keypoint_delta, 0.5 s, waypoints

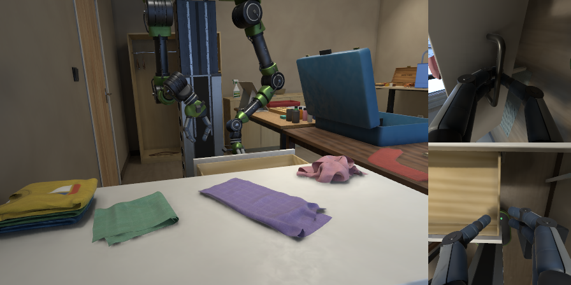R -75 242 1082, 5 99 -16, -95 0 -31, 30, tips 0 -24 145, 12 23 147, -12 23 147. L 129 452 1313, 19 57 -80, -14 82 56, 0, tips 0 2 142, 12 -2 145, -12 -3 145. Base. Camera 1149, -1 24 97, 100 4 0

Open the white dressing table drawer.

R499500500496499500505499502t500500500i500500500m500500500 L499499500497522515504478484t500521503i500482501m500478501 B500500500
